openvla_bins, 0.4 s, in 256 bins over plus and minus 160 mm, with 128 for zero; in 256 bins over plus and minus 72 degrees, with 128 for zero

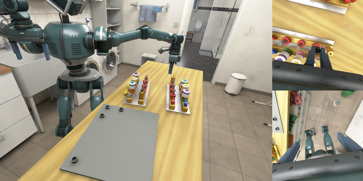R -466 -153 636, -6 85 52, -99 0 -11, 110. L 228 -127 934, -6 85 52, 20 -50 84, 15. Base. Camera 1383, 6 -85 -52

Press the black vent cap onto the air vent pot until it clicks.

128 128 128 128 128 128 255 160 123 168 128 127 127 0 128 128 128
